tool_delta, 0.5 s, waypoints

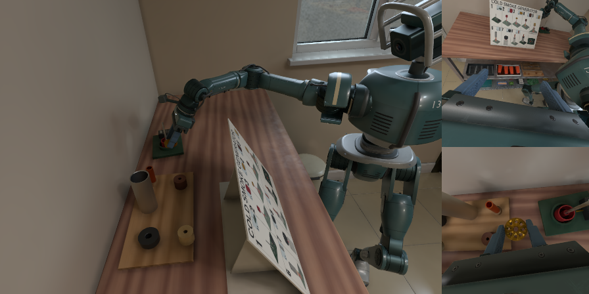R -210 505 758, -53 84 -12, -22 0 97, 45. L 679 329 365, -83 52 20, 21 -4 98, 110. Base. Camera 644, -3 58 81, 100 5 0

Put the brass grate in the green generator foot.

R512636470471499546490 L500500500 B500500500
